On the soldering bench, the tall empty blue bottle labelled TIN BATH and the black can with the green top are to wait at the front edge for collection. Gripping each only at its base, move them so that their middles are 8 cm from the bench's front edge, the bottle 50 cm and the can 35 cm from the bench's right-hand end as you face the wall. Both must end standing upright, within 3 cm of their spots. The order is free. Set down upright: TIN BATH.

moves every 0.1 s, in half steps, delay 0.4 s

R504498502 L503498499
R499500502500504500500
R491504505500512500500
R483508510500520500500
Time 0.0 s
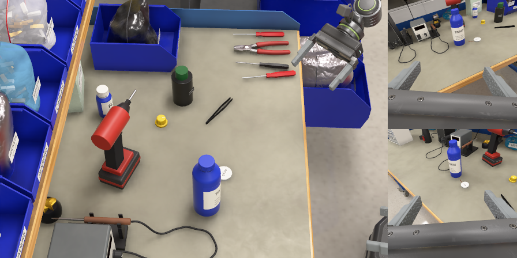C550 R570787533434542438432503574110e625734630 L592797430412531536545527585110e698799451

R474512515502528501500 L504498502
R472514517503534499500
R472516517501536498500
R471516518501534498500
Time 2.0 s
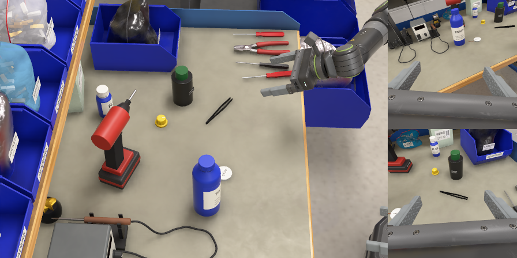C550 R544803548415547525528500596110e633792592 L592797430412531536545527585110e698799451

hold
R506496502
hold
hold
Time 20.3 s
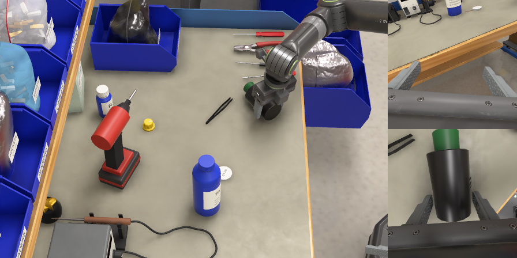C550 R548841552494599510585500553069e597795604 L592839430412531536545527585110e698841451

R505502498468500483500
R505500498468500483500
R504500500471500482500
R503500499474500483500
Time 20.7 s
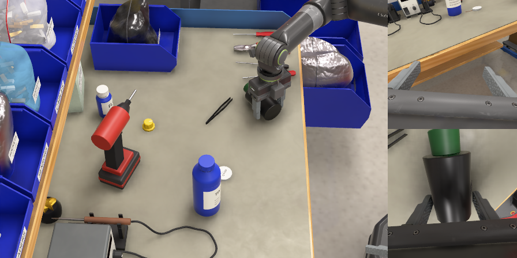C550 R549842552507599489585500552069e597787609 L592839430412531536545527585110e698841451

R503500499479500487500
R504498500484500491500
R504498500491500494500
hold
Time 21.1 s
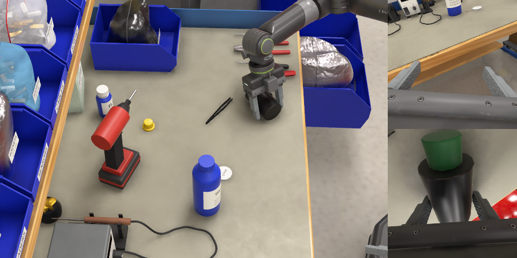C550 R549843551521592467585500552069e598786610 L592839430412531536545527585110e698841451

hold
R503496499499500502460
R504496500499500502460
R504498502500500500460
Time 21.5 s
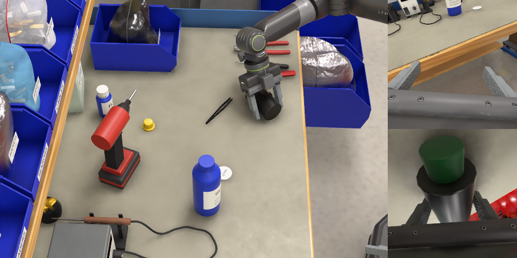C550 R549843551525588460585500552069e598787610 L592839430412531536545527585110e698841451

hold
hold
R503498499500500500460
R504498500500500500490
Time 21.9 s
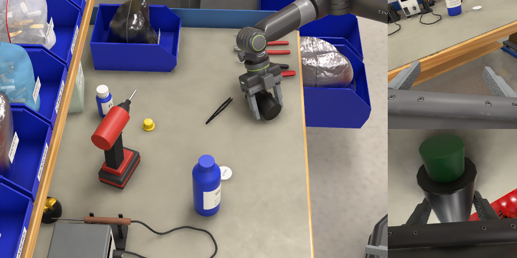C550 R549843551524588460585500552069e599786610 L592839430412531536545527585110e698841451

R504498500500500500490
R503498499500500500490
hold
hold
hold
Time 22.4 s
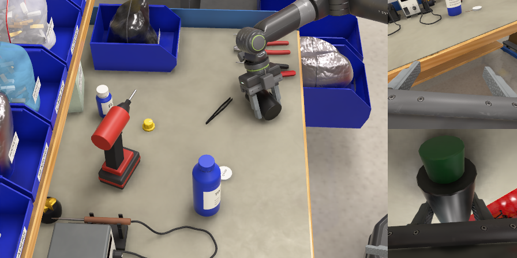C550 R549843551525588460585500552057e598787610 L592839430412531536545527585110e698841451

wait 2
R504494502 L503496499
R504484502e498490499 L503484499e496486498
R503468499e499476497 L503470499e498470499
R504456500e499464497 L504458502e496460498
R504446502e498454499 L504448500e494458498
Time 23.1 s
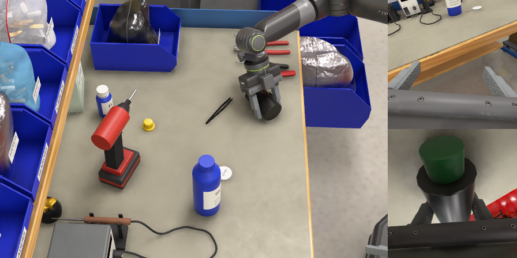C550 R549843551525588460585500552057e598786610 L592839430412531536545527585110e698841451

R504446502e496456498 L504448500e494458498
R504454502e497464497 L502458501e496458498
R502460501e500468496 L502462501e498458499
R502458501e500466496 L502458501e498458499
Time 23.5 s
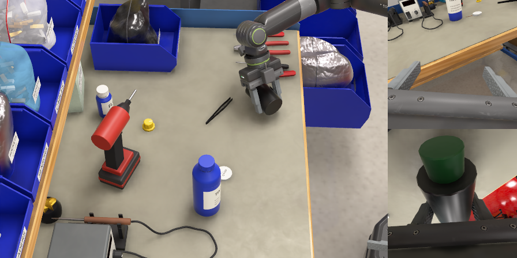C550 R549834551525588460585500552057e598778610 L592830430412531536545527585110e698833451

R504458500e499466497 L504458500e498458499
R504456500e499464497 L504458500e496458498
R504456502e497464497 L504458500e496458498
R504458502e498466495 L503460499e496458498
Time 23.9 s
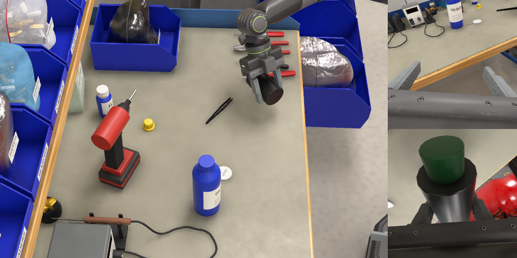C550 R549824551525588460585500552057e598768610 L592821430412531536545527585110e698824451

R502466501e500474494 L503468499e498458499
R503476499e500484494 L502478501e500466500
hold
hold
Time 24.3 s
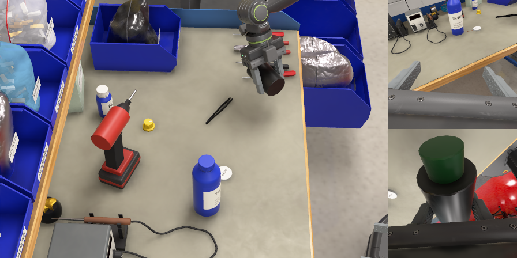C550 R549815551525588460585500552057e598759611 L592812430412531536545527585110e698815451

hold
hold
L504496500
R506498502501500503500
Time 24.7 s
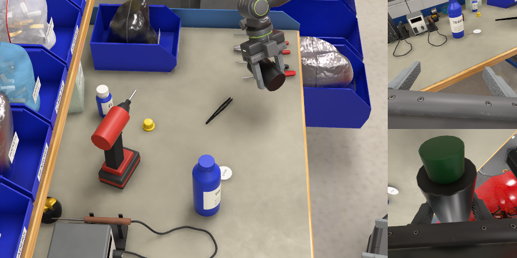C550 R549813551525588460585500552057e599757610 L592810430412531536545527585110e698811451

R507504503505496509500
R509510504509494515500
R511514505513490520500
R511516505517488526500
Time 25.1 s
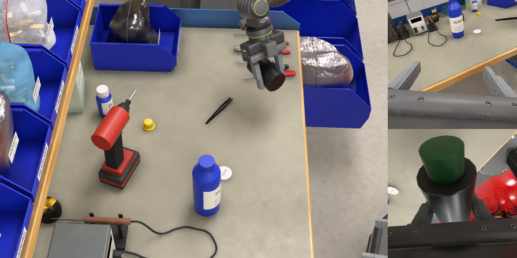C550 R549813551524588460585500552057e599756610 L592809430412531536545527585110e698811451

R509516504518486529500
R509514506519486527500
R506514507517486526500
R504514506517486528500
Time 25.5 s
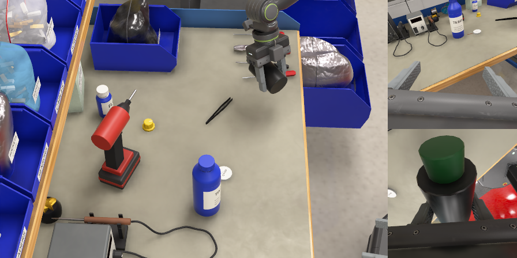C550 R550817552513595471581507559057e601755613 L592809430412531536545527585110e698811451

R505512504518486529500
R503510503519486527500
R503510503519486527500
R503510503518486529500
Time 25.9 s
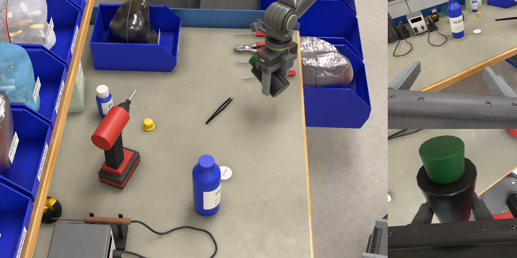C550 R551821553495599485571515569057e604756615 L592809430412531536545527585110e698811451

R503510503517486528500
R502510505517488526500
R500508504518488529500
R501508503518486529500
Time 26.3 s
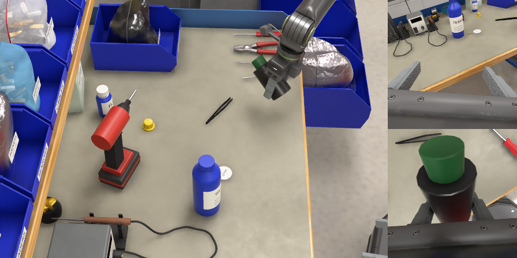C550 R551824554474597497559518579057e608763615 L592809430412531536545527585110e698811451

R501508503519486527500
R501508503519486527500
R501510503518486529500
R502510501518486529500
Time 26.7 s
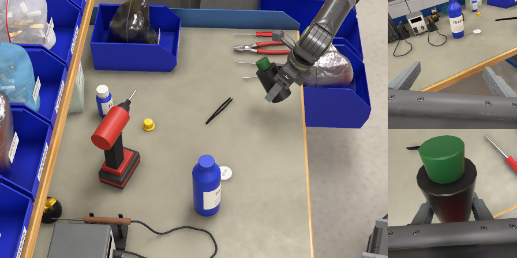C550 R551827555454589506547518587057e615775613 L592809430412531536545527585110e698811451

R502508501518486529500
R502508501518486529500
R501512503518486529500
R500512500517486528500
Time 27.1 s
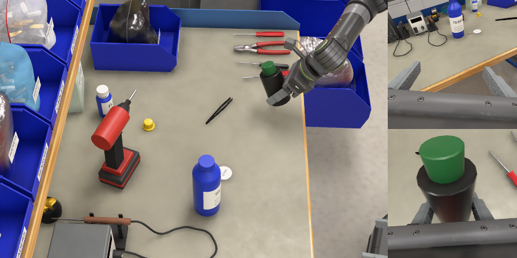C550 R550830555436576512533513593057e627789609 L592809430412531536545527585110e698811451

R502512501515488526500
R503510499513490520500
R503512499509494515500
R503516499506496511500
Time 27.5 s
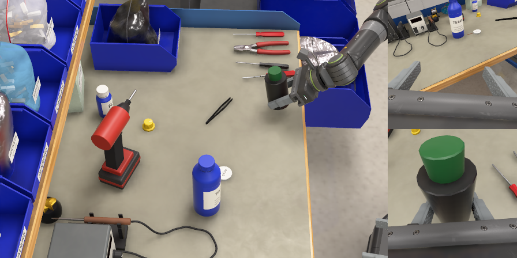C550 R550833555420558513521506598057e641799604 L592809430412531536545527585110e698811451

R504516500
R504514500
hold
hold
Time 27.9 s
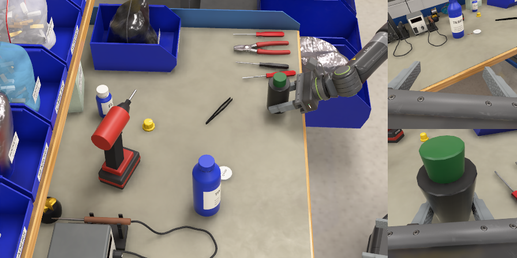C550 R550836555413547513515500599057e649803599 L592809430412531536545527585110e698811451

hold
R502500501
R502506501
R504508500
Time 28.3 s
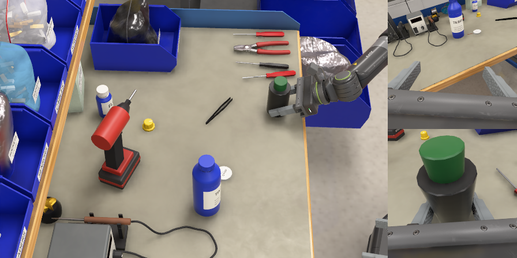C550 R550838555412547513515500599057e651804598 L592809430412531536545527585110e698811451

R504506500
R502506501
R502504501
R502498501
hold
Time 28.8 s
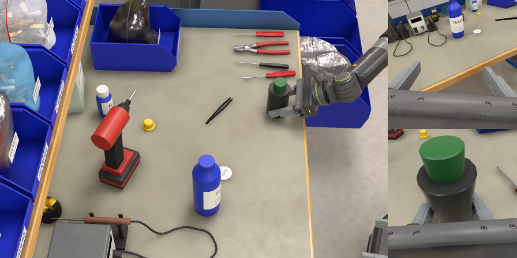C550 R550840555412547513515500599057e651805598 L592809430412531536545527585110e698811451

hold
hold
hold
hold
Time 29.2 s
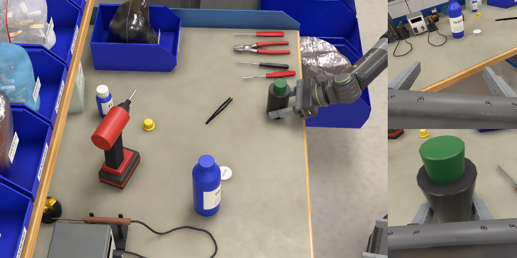C550 R550841555412547513515501599057e651805597 L592809430412531536545527585110e698811451

R504498500500500500527
hold
hold
hold
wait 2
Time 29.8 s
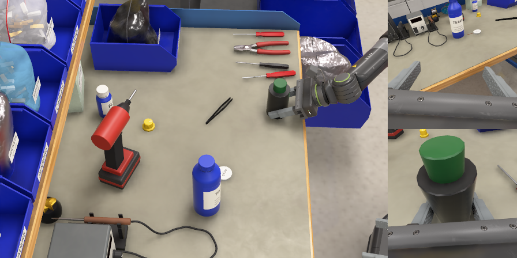C550 R550841555412547513515501599057e651805597 L592809430412531536545527585110e698811451

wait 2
R522486498500500500525
R548474494
R575464491
R592460492
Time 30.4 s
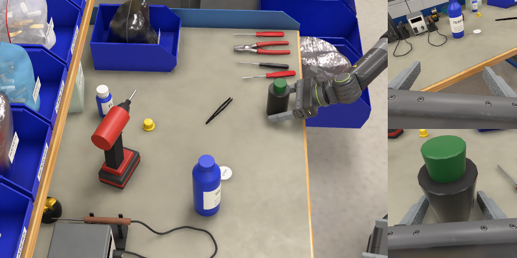C550 R550841555413547513515501599084e651805597 L592809430412531536545527585110e698811451

R594462491502498501500
R581468486502496501500
R545474464500494500500
R506480442500492500500
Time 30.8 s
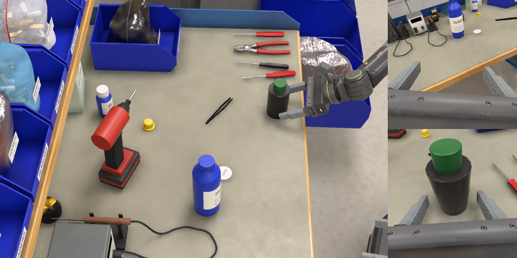C550 R562835554413547513514501599085e665805597 L592809430412531536545527585110e698811451

R472484420500486500500
R453488408501482498500
R445488406499482497500
R442488409499480497500
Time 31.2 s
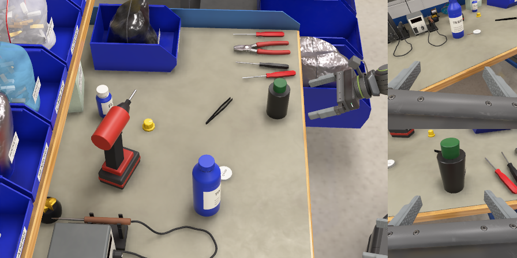C550 R576828548412547510511500599109e679807588 L592809430412531536545527585110e698811451

R439490411500478500500
R437492412500476500500
R436494413501476498500
R433494415501476498500
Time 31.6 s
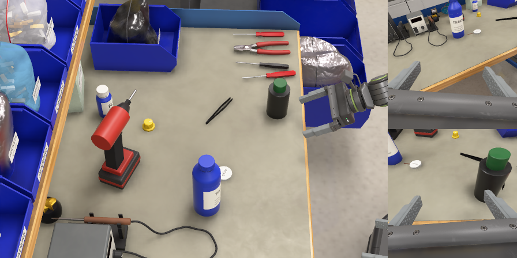C550 R565826528412548498498500600109e664815575 L592809430412531536545527585110e698811451

R432498418499476497500
R430500422499478497500
R426504427501480498500
R422508432501480498500
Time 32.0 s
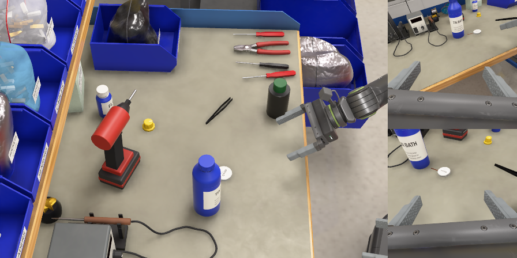C550 R549825508415549483480499598109e644817566 L592809430412531536545527585110e698811451

R424512443499482497500
R429516456498486499500
R445514471500492500500
R464510483500496500500
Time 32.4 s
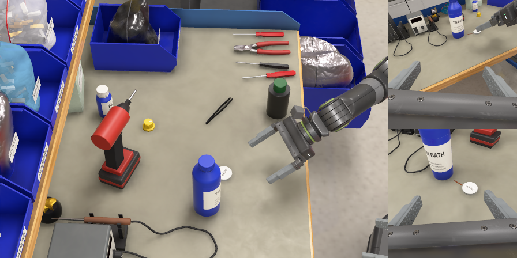C550 R532826491419551470464499593109e625813557 L592809430412531536545527585110e698811451

R485504494500498500500
hold
hold
hold
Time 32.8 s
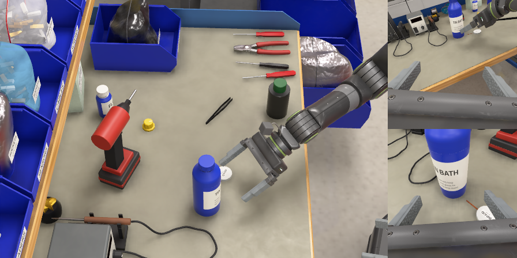C550 R517829482423551463456500590109e614809551 L592809430412532536545527585110e698811452

R486510492
R468524483
R456532476
R451534476500500500479
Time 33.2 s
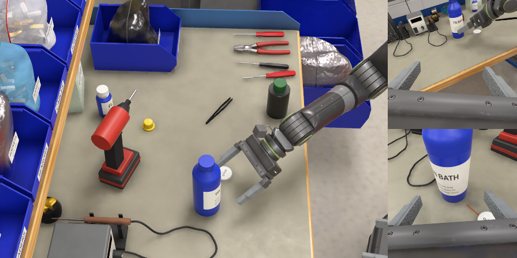C550 R516830481423551462456500590109e613808550 L592809430412531536545527585110e698811452

R457528478
R468522483
R480514490
R488508493
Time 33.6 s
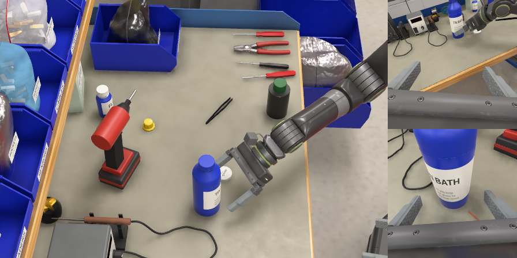C550 R508836477423551462456500590109e607804542 L592809430412531536545527585110e698811451

hold
hold
hold
R504498502500500500460
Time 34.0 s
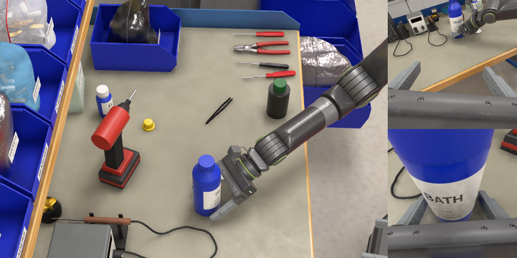C550 R500841474423551462456500590088e602800536 L592809430412531536545527585110e698811452

R502498501500500500460
R502496501500500500460
R503496499500500500460
R504496500500500500460
R504496500500500500490
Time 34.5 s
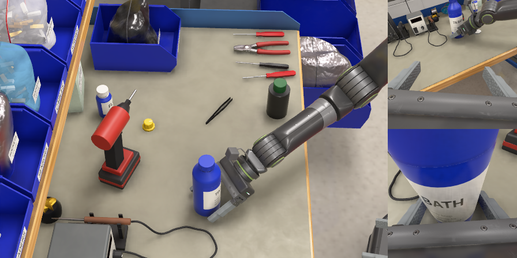C550 R500842474423551462456500590088e602800536 L592809430412531536545527585110e698811452

R504496500500500500490
R502488501500500500490
R502478501
R502468501
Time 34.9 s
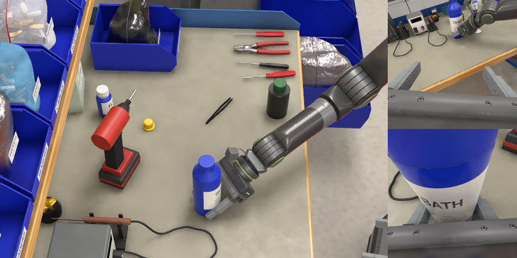C550 R500841474423552462456500590066e602800536 L592809430412531536545527585110e698811452

R504466502
R504476502
hold
hold
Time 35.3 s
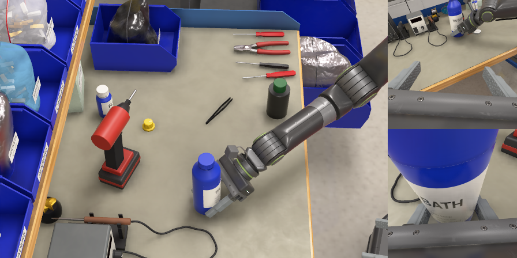C550 R500838474423552462456500590066e601800537 L592809430412531536545527585110e698811452

R503498499
R506496500
R519488512499502502500
R535478530
R554472548500504500500
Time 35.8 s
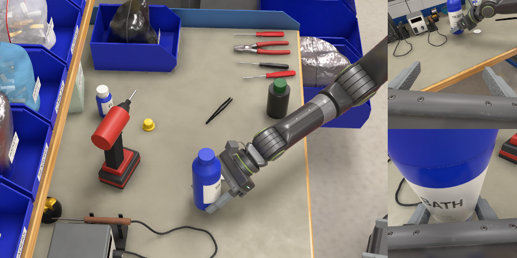C550 R500835474423552462456500590066e601800538 L592809430412531536545527585110e698811452

R570476561500506500500
R579482567499508502500
R580488569499510502500
R580492569500510500500
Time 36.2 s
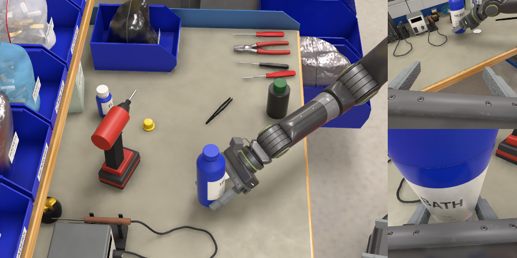C550 R505832478423551463457500590066e607805546 L592809430412531536545527585110e698811452

R580496569500508500500
R578500568502508501500
R576502568502508501500
R570508561500506500500
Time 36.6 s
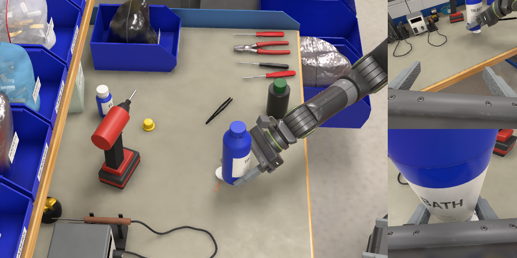C550 R522829493420551468463500593066e621811562 L592809430412531536545527585110e698811451

R561514551500504500500
R545522538
R528532522500502500500
R513538510
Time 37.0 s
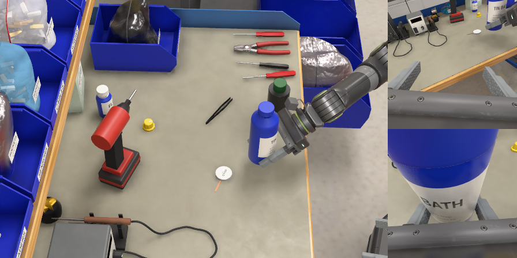C550 R539830508418551473468500595066e636813576 L592809430412531536545527585110e698811451

R506536502
R504528500
R504518500
hold
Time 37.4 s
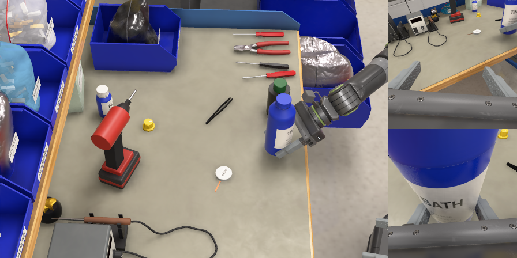C550 R548836515418551475470500595066e645813580 L592809430412531536545527585110e698811451

R502500501
hold
hold
R502500501500500500526
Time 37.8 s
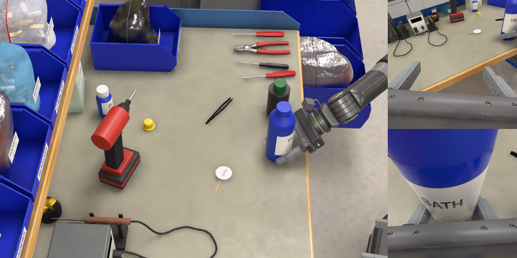C550 R548841515418551475470500595066e647814579 L592809430412531536545527585110e698811451

hold
hold
hold
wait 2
R504496500499500502517
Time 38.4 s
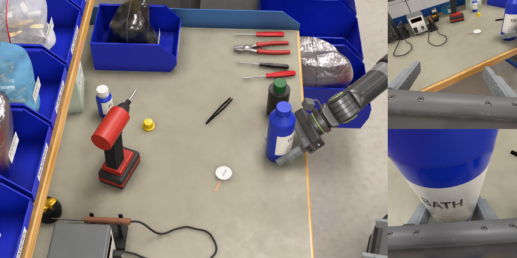C550 R548841515418551474470500595066e647814579 L592809430412531536545527585110e698811451

R516488504
R531478508
R550462514
R567450521
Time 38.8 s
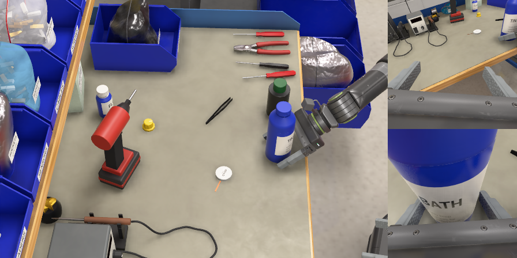C550 R548842516418551475470500595099e647814579 L592809430412531536545527585110e698811451

R573442523
R569440522
R560444518
R550450514
